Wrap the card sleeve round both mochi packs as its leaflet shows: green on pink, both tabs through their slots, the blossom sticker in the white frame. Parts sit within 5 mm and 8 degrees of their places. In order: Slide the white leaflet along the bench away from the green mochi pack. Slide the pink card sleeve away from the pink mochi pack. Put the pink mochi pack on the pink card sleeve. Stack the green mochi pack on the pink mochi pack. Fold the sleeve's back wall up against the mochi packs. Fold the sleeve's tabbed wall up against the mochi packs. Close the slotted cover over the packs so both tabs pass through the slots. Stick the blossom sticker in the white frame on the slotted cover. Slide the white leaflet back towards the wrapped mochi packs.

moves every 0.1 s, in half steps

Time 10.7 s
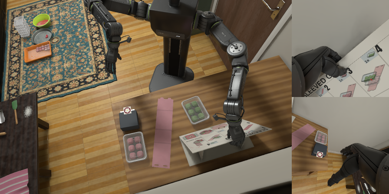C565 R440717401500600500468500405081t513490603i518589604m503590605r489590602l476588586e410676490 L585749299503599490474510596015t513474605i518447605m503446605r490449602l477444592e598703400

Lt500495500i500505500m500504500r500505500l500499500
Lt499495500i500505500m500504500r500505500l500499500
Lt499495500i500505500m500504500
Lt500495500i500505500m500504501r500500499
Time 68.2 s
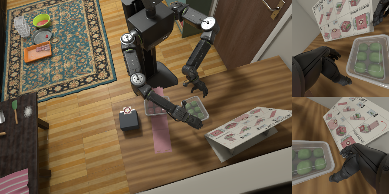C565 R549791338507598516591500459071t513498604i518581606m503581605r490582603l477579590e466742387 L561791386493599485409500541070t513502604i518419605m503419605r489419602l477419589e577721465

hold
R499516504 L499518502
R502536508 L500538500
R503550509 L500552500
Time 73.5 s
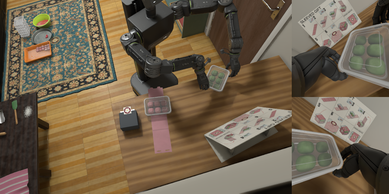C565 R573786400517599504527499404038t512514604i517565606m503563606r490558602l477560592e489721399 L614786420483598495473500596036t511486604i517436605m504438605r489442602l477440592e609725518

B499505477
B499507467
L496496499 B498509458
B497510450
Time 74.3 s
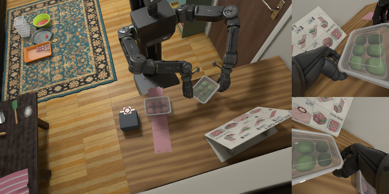C565 R545786384517599499499500400038t512514604i517565606m503563606r490558602l477560592e464721407 L591786392482598500501500600036t511486604i517436605m504438605r489442602l477440592e613725487

B497516423
B497517421
B497517420
B497517419
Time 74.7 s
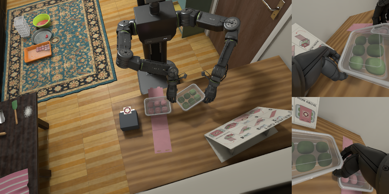C565 R519786378517598495475500403038t512514604i517565606m503563606r490558602l477560592e446721419 L566786374483598504525500597036t511486604i517436605m504438605r489442602l477440592e609725462

B497517421
B497516423
B497515427
B497515432
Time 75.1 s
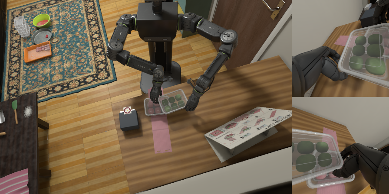C565 R493786377515598492453500412038t512514604i517565606m503563606r490558602l477560592e431721434 L537786363484598508547500588036t511486604i517436605m504438605r489442602l477440592e600725438

B498514438
B498512444
B498510452
B498508460
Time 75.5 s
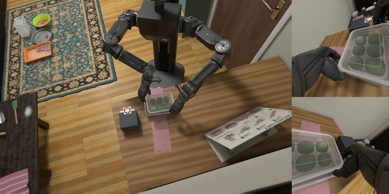C565 R474786381513599489439500421038t512514604i517565606m503563606r490558602l477560592e423721448 L516786360486598511561500579036t511486604i517436605m504438605r489442602l477440592e590725422

B499506469
B499504479
B499503488
hold
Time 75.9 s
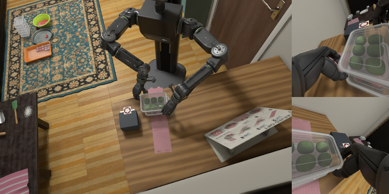C565 R467786383513598488433500425038t512514604i517565606m503563606r490558602l477560592e420721454 L506786359487598512567500575036t511486604i517436605m504438605r489442602l477440592e585725416

hold
hold
hold
R514510500500498500500 L518510505500498500500
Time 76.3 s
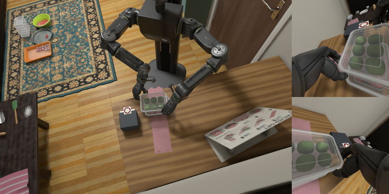C565 R467786383513598488433500425038t512514604i517565606m503563606r490558602l477560592e421721454 L506786359487598512567500575036t511486604i517436605m504438605r489442602l477440592e585725416

R530520498500494500500 L533520508500494500500
R532526500 L534526506
R522522500 L521522505500496500500
R506518502 L507518504
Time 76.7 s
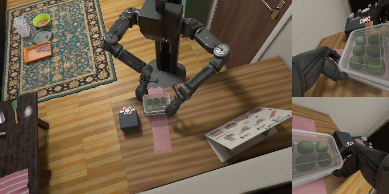C565 R471790383513599489435499424038t512514604i517565606m503563606r490558602l477560592e424724452 L512790360486598511565500576036t511486604i517436605m504438605r489442602l477440592e589727418

R501516503 L499516504
hold
R501504503t501501500i500499500 Lt501499500
Rt501500500 Li501500500
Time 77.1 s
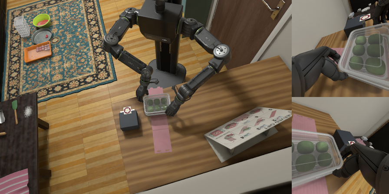C565 R472792383513599489435500424038t512514604i517565606m503563606r490558602l477560592e424726451 L512792360486598511564500577036t511486604i517436605m504438605r489442602l477440592e589728418

Rt500499500i500501500m500501500r500501500l500501500 Lt500501500i500499500r500499500l500499500
Rt500498500m500502500r500502500l500502500 Lt500502500i500498500m500498500r500498500l500498500
Rt500498500i500502500m500503500r500503500l500503500 Lt500502500i500498500m500497500r500497500l500497500
Rt500497500i500503500m500503500r500503500l500503500 Lt501503500i500497500m500496500r500497500l500497500
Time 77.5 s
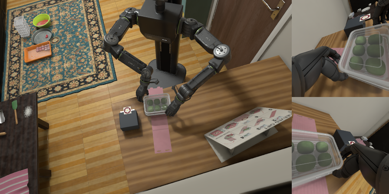C565 R472792383513599489435500424041t511512604i517566606m503565606r490560602l477562592e424726451 L512792360486598511564500577040t511488604i517434605m504436605r489440602l477439592e589728418

Rt501494500i500506500m500506500r500507500l500507500 Lt501506500i500494500m500494500r500493500l500493500
Rt501490500i501511500m500511500r500514501l500516498 Lt502512500i500489500m500489500r500484500l500487500
Rt501487500i501513500m500514500r500515501l500518497 Lt502514500i500487500m500486500r500482500l500485498
Ri501509500r500515500 Lt501510500r500485500
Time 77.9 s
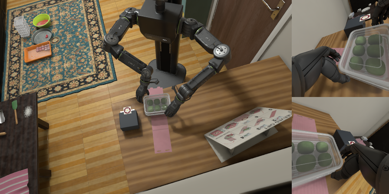C565 R472792383513599489435500424061t512503605i517577606m503576606r490573603l476577591e424726451 L512792360486598511564500577061t512498605i517424605m503425605r489426602l477425592e589728418

Lt500504500m500494500l500493497
Ll499495498
R498498503 L501498503
R492492509 L507494497
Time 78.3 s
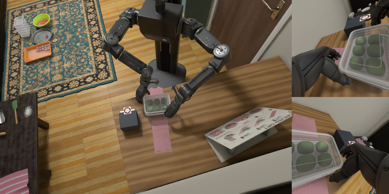C565 R472792383513599489435500424071t512497604i518581606m503581606r490581602l476582589e424726451 L512792360486598511564500577070t512502604i517419605m503420605r489419602l477420590e589728418

R486482514 L513482492
R483452515e484462516 L515452488
R484426516e490436522 L513424492
R489434512e498442518 L509434497
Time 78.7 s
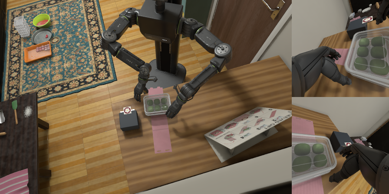C565 R469785385513598488435499424071t512497604i518581606m503581606r490581602l476582589e421720454 L514785358486598511564500577070t512502604i517419605m503420605r489419602l477419590e591727419

Re503466509 L504464501
hold
hold
hold
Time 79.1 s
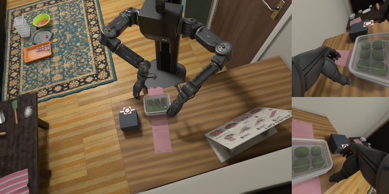C565 R469781385513599489435500424071t512497604i518581606m503581606r490581602l476582589e422715455 L515781357486598511564500577070t512502604i517419605m503419605r489418602l477419590e591725420

hold
hold
R498498503 L497496505
R495498504
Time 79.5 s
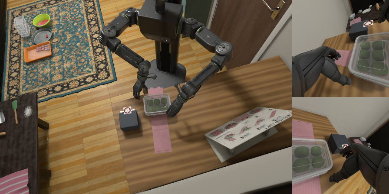C565 R469781386513599489435500424071t512497604i518581606m503581606r490581602l476582589e422715455 L515781357486598511564500577070t512502604i517419605m503419605r489418602l477419590e591725420

L497498505
hold
hold
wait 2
Rt500499500i498502499m500492499r500496500l500499500
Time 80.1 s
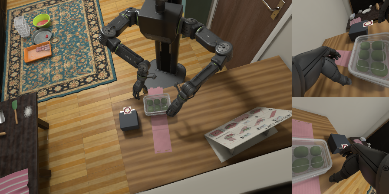C565 R468781386513599489435500424071t512497604i518581606m503581606r490581602l476582589e421715455 L515781358486598511564500577070t512502604i517419605m503419605r489418602l477419590e591725420

Rt500496500i497505499m500472489r500479496l501488503
Rt501494499i496507498m501459470r501459480l504465498
Rt500494499i496506499m502467464r502458459l506452478
Rm502483468r502475460l505464460
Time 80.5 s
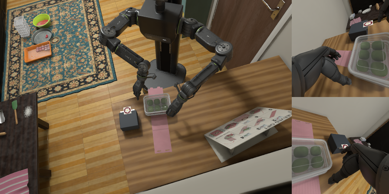C565 R468781386513599489435500424060t513492604i514588604m504542580r490542583l480548587e421715455 L515781358486598511564500577070t512502604i517419605m503419605r489418602l477419590e591725420

Rr501492473l502485464
hold
Rl500501496
Rr500500498l500500498 Lt502499500i500499500
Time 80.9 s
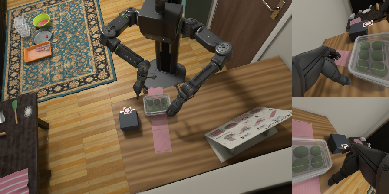C565 R468781386513599489435500424061t512490603i512589604m506537563r491534557l482532552e421715455 L515781358486598511564500577070t512502604i517419605m503419605r489419602l477419590e591725420

Rr500500499 Lt522486501i501491498m500494500r500498500
Lt544464492i502480492m500483499r499489498l498496498
Lt547442477i504470484m500462489r498480494l495491495
Lt524431462i504472482m500464486r497466483l492482487
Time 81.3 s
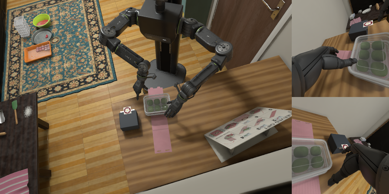C565 R468781386513599489435500424061t512490603i512589604m506537563r492534556l482532550e421715455 L515781358486598511564500577055t561462593i520395595m503392601r488404599l474416588e591725420

Lt494440463i503483487m500474486r497475487l492481485
Li501492493m500489491r498485490l494486488
Lt487484490i501495495m500493494r499492492l496492492
Lt492495498i501496496m500495495l498497496
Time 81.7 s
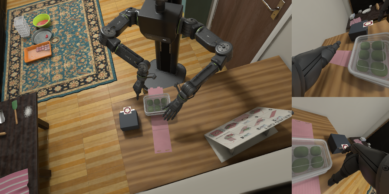C565 R468781386513599489435500424061t512490603i512589604m506537563r492534556l482532550e421715455 L515781358486598511564500577024t550414562i522381583m503373588r485381585l467399575e591725420

R487500498500496500500t500504501i500491500 L488500504497504501500l499500499
R450504488503490502500t500508500i500485493 L461506508493518503500i500499499l500499498
R415508476507486504500t500511496i500484489 L433512513488530504500l500498497
R392510471508484506500t500513490i500488488 L418516515485536504500e456512475
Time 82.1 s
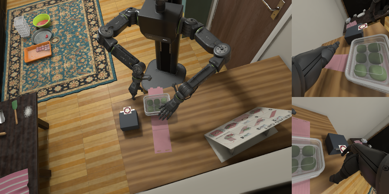C565 R459782383512599492440501420042t512500602i513572596m506537563r492534556l482532550e417716457 L507783359486599508573505568025t547413562i523379582m503371586r485378582l467398572e588727418

R388510470508482506500t501512487i501490493 L415518515484538506500
R390508469508482506500t501510490i501490497e459518521 L418518515484538506500
R392508471508482506500t501511494i501494499e466518518 L419518516486538507500
R392510471508482506500t501511498i501495500e472522513 L419518516486538507500
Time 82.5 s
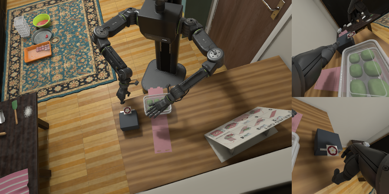C565 R439784377509600499450504414023t513514591i514562591m506537563r492534556l482532550e409719461 L492786360484599503587513548025t547413562i523379581m503371586r485378582l467397571e580730413

R390512469507482507500t500504499i501495499m500500499r500500499l500501499e476530510 L428516514486532507500
R389510468506482506500t499497500i500499500r501500500l500501500e482532505 L454508510489520505500
R390510469506482506500t500499500i500499500r501500500 L481502507
R392508471507482507500t501501500r500500501
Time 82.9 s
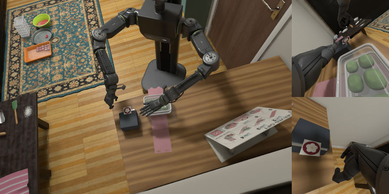C565 R418786371505600505460507409020t513515591i514559591m506537562r492534555l482533550e405725463 L484788362482598499591517536025t547413562i523379581m503371586r485378582l467397571e574734411

R407508476506484506500t501504500m500500501r499500500
R442506485505490503500t500503500
Rt500508498i501492497m500500499r500500498l501500499
Rt500501500i500501500m499500500r501500500l501500500
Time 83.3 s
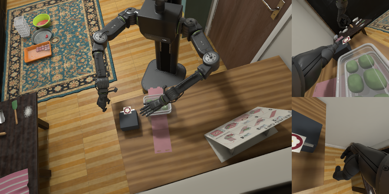C565 R408787368503600508465509407012t514521590i515555590m506537562r492534555l482533550e406730461 L484788362481598499591518537025t547413562i523379581m503371586r485378582l467397571e574734411

Rt500501500r500500501
Rt500498501i499504502m500500501r500500501
hold
hold
L500500500
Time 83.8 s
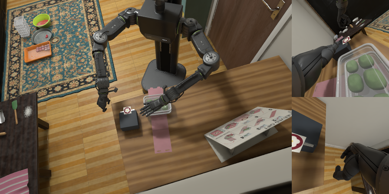C565 R409787368503600508465509407015t514520591i514559592m505537563r492534556l483533550e406730461 L485788362481598499591518537025t547413562i523379581m503371586r485378582l467397571e574734411

R502498501
hold
hold
hold
hold
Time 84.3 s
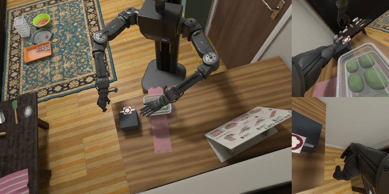C565 R409787368503600508465509407015t514520591i514559592m505537563r492534556l483533550e406730461 L485788361481598499591518537025t547413562i523379581m503371586r485378582l467397571e574734411

B502499505
B508497516
B515495529
B521493542
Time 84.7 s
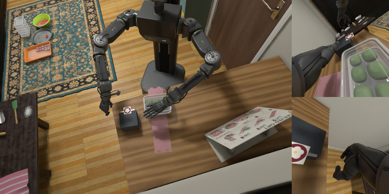C565 R415787359502600508471509405015t514520591i514559592m505537563r492534556l483533550e407730454 L491788357482598498589518542025t547413562i523379581m503371586r485378582l467397571e577734411

B526491553
B530490562
B533489568
B536488573
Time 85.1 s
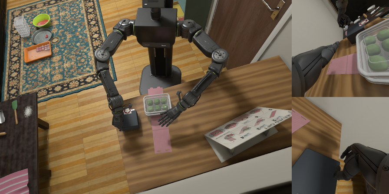C565 R439787332501600509490509401015t514520591i514559592m505537563r492534556l483533550e412730426 L514788345482598495579518559025t547413562i523379581m503371586r485378582l467397571e587734415

B537488575
B537489574
B535489571
B532490566
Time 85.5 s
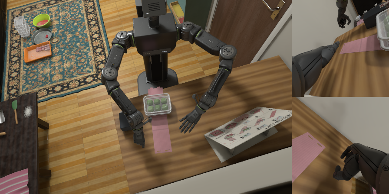C565 R473788308499600509512509401015t514520591i514559592m505537563r492534556l483533550e425730393 L543788337484598491564517575025t547413562i523379581m503371586r485378582l467397571e599734421

B528491558
B524492548
B518493536
B511496523
